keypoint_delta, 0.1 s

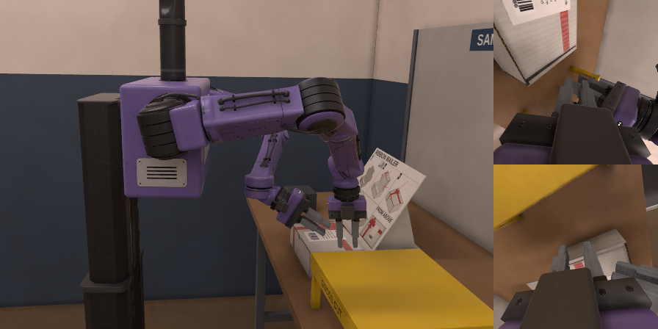R 277 477 1121, 8 100 -2, -99 9 15, 28. L 218 453 1162, 85 50 -17, 48 -87 -11, 15. Base. Camera 603, 0 24 97, 100 -2 0

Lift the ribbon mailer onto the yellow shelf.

R501516509520502510455499494 L530480553488532517466538519 B500500500
